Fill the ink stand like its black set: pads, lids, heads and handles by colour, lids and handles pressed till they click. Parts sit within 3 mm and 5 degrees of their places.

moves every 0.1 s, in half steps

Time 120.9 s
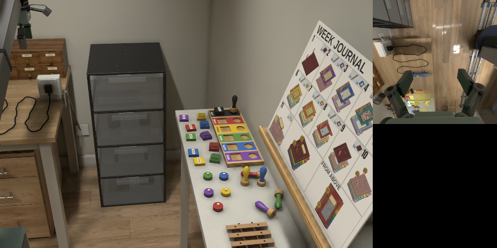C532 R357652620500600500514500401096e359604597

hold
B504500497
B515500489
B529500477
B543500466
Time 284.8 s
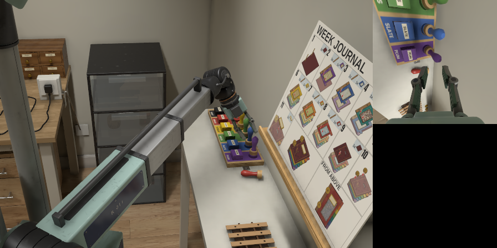C532 R559705558554584491583450526034e517659543

R493524448448432489500
R491526448446434489500
R491528446444434489500
R489532446442436489500
R489536444440438489500
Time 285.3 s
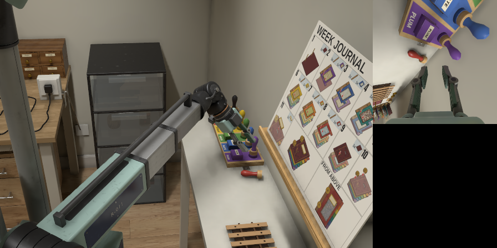C532 R558710549564576488559462571034e509668534

R489540444440440489500
R489548448440446491500
R491554454444452493500
R494552466454462495500
R496546478466472496500
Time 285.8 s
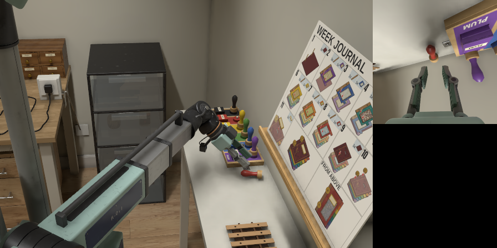C532 R556719540573566485527492596034e502681526

R498536488
R498526496490492498500
hold
R500508500
hold
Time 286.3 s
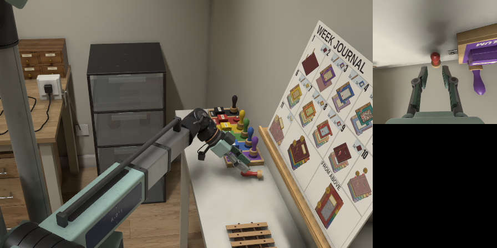C532 R555724538575564485520500598034e501686525

hold
R500512502500498500500
R502524502500496500500
R502534502
R502538502500496500500
R500534502
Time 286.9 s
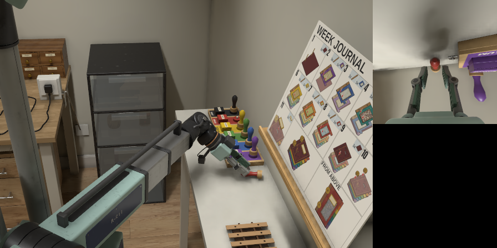C532 R556728538575564486518500598034e501690525

R500528500
R500516500
R500508500500500500479
R500504500
R500504500
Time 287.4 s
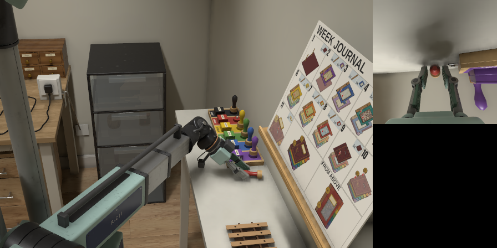C532 R556731539576564486518500598031e501693525

hold
hold
hold
hold
R498482502506504500500
R494460508516512500500
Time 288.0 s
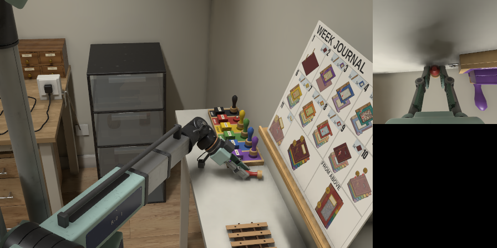C532 R556731539576564486518500598021e501693525

R482430522530522498500
R468414538542532496500
R457412556554540495500
R449420571560546493500
R449432579564548493500
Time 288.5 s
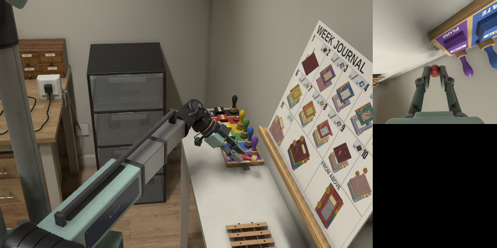C532 R550717546575566489537473589021e496679530

R449444581566550495500
R453452583566550495500
R455458581566552497500
R461462582566552497500
R465464582566552497500
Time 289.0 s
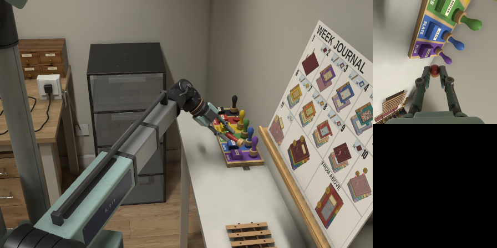C532 R541707562573568493561439552021e490670543

R469468582566552499500
R475470584566552499500
R481472586566552499500
R489474588566552501500
R497478588566552501500
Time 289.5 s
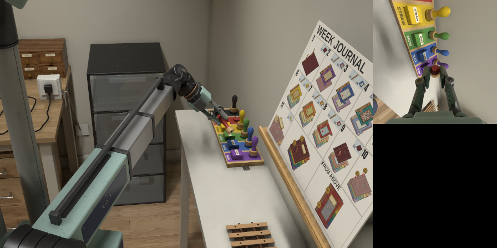C532 R536701578572569497569428498021e487664556

R505480588566554503500
R513482590564554503500
R521484590564554503500
R531486592564554503500
R537488592564554505500
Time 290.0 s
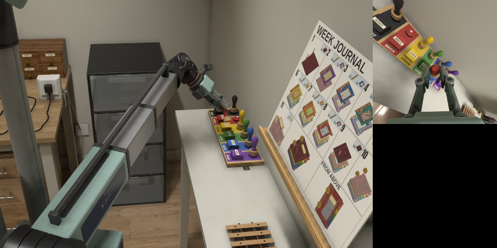C532 R538698594571571502562439450021e490660571

R545492591564554505500
R551498593564554507500
R559508595564554507500
R565520595562552507500
R565538585554548507500
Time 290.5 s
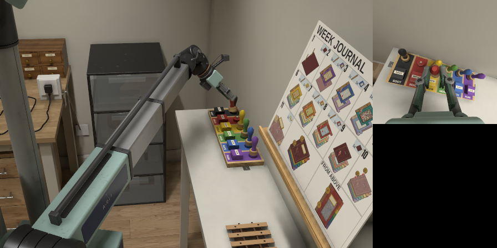C532 R548698614569572507534476409021e500659587

R555552569546540505500
R537558546534530506500
R520552524524520504500
R508538510514512502500
R504528502
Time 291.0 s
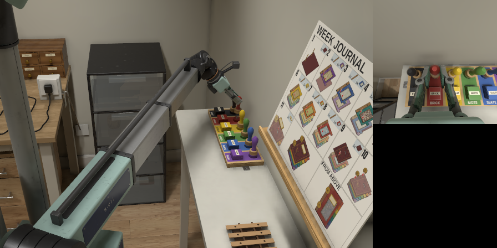C532 R556707623568572509515499401021e508668595

hold
hold
R500502500
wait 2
R500506500502500502500
R500512500
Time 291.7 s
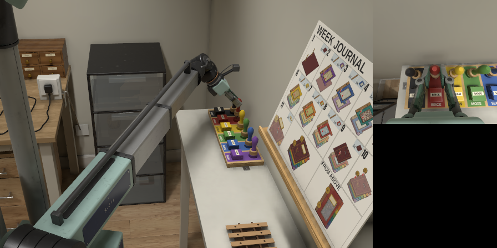C532 R556709623569572509514500401021e508670595

R500518500
R500520500
R500520500
R500520500
hold
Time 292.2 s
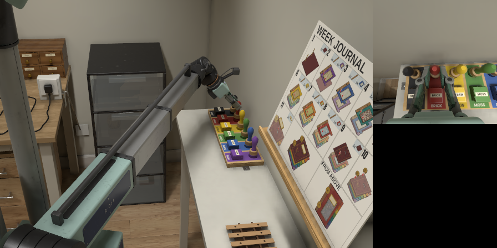C532 R556713623568573510514501401021e508673594

hold
R500504500
hold
hold
R500502500500500500514
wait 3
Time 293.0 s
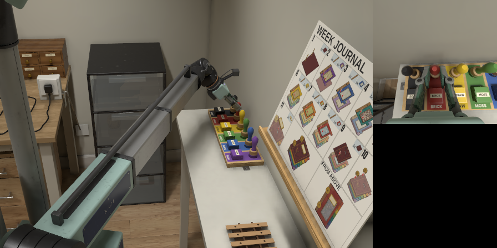C532 R556714623568572510514501401022e508674594

hold
hold
hold
hold
R502494500498500508500
R502480500496500520500
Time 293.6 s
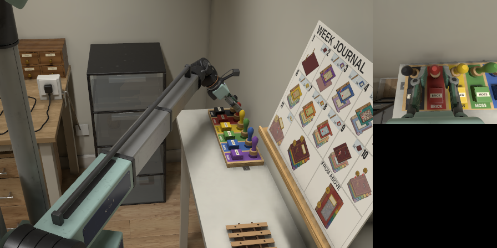C532 R556714623567574510514501401036e508673594

R504468500494500534500
R504458500494500542500
R504454500495500544500
R504458502495500546500
R504466502493500546500
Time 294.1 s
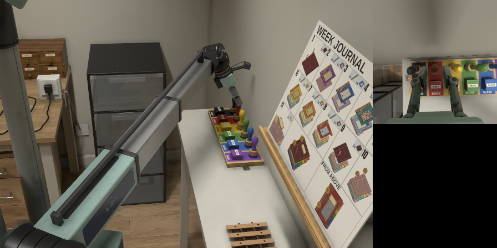C532 R556707623547588507513501401036e519659597

R506476502493500546500
R504486502493498546464
R506494500495500544500
R504504500494498538500
R502512500496500526500
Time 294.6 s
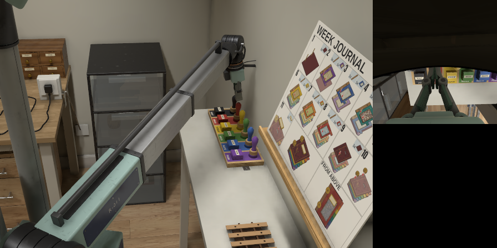C532 R558704623517598503514500401000e535652600

R502518500
R500520500
R500520500
R500518500
R500512500
